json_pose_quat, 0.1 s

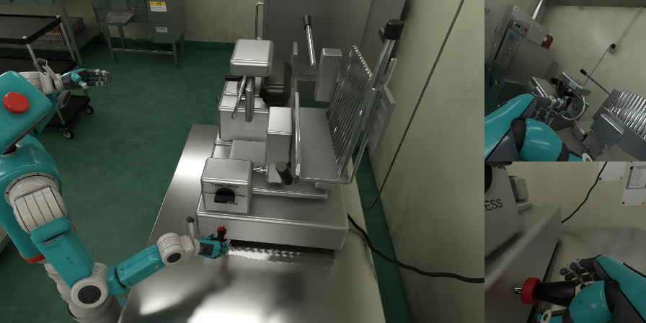R 387 -320 106, 70 41 -59, 48 -88 -3, 42, tips 10 5 82, 14 56 83, 3 56 83, -8 57 80, -18 57 72. L 282 51 486, 48 -87 -8, -87 -48 -1, 63, tips 10 8 81, 14 -69 82, 3 -70 83, -8 -70 80, -19 -69 68. Camera 101 -779 900, 46 58 -67, 78 -62 0
{"right": {"position": [0.387, -0.320, 0.106], "rotation": [0.127, -0.866, -0.215, -0.434], "gripper": 0.042, "thumb": [0.010, 0.005, 0.082], "index": [0.014, 0.056, 0.083], "middle": [0.003, 0.056, 0.083], "ring": [-0.008, 0.057, 0.080], "little": [-0.018, 0.057, 0.072]}, "left": {"position": [0.282, 0.051, 0.486], "rotation": [0.343, 0.631, -0.374, 0.587], "gripper": 0.063, "thumb": [0.010, 0.008, 0.081], "index": [0.014, -0.069, 0.082], "middle": [0.003, -0.070, 0.083], "ring": [-0.008, -0.070, 0.080], "little": [-0.019, -0.069, 0.068]}}

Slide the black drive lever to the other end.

{"right": {"gripper": 0.034, "thumb": [0.010, 0.009, 0.082], "index": [0.014, 0.051, 0.083], "middle": [0.003, 0.051, 0.083], "ring": [-0.008, 0.052, 0.080], "little": [-0.018, 0.053, 0.072]}, "left": {"position": [0.282, 0.052, 0.486]}}
